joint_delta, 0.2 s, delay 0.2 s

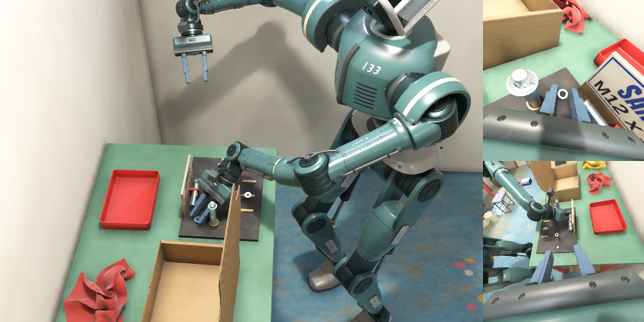R joints 3 75 6 103 -61 76 -57, 419 -342 251, 25 71 -66, 93 -36 -4, 40. L joints 71 -7 -113 65 -152 75 112, 563 -44 29, 74 19 -65, 25 -97 0, 25. Torso joints 432. Base. Camera 919 1006 1413, -29 -62 -73, -89 45 -2

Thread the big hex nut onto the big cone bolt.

L500500500500500500500489 B500500500
